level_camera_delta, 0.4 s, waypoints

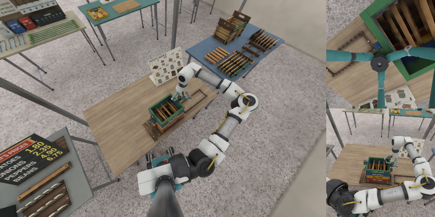R 131 799 472, 0 100 0, -90 0 44, 26, tips 0 -21 166, 16 9 166, -16 11 167. Base. Camera 1052, 0 90 44, 100 0 0

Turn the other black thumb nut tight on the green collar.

R501498500500479499505t500497500i501501500m498501500 B500500500
